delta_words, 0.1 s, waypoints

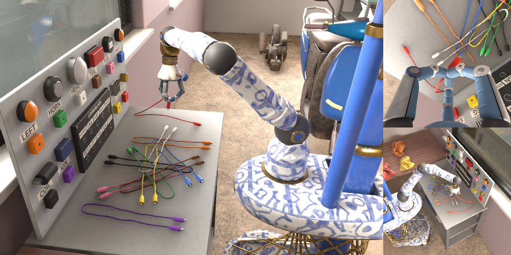R -84 586 1186, -3 99 -16, -98 -6 -20, 0, tips 0 -7 133, 8 2 129, -4 6 134. Base. Camera 742, 0 51 86, 100 -1 0

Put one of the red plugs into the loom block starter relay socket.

R left 39 down 11 near 24 tipaway 1 cw 26 tipleft 6 open 6t500516487i485493487m520485479 B500500500
